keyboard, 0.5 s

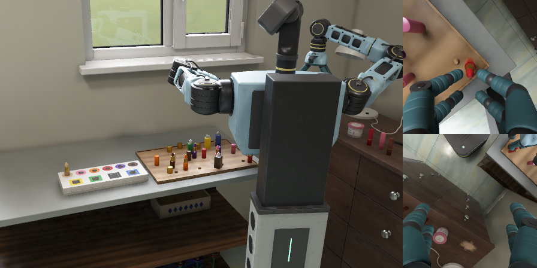R 461 431 1686, 0 100 0, -88 0 48, 112, tips 19 -66 131, 19 66 131, -19 66 131, -19 -66 131. L 218 697 1623, 0 100 0, 94 0 -35, 18, tips 19 17 131, 19 -17 130, -19 -18 130, -19 17 130. Base. Camera 1552, 1 36 93, 100 -3 0

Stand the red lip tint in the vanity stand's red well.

L> f7 x3 thumb 0 -1 0 index 0 -1 0 middle 0 5 1 ring 0 -5 0
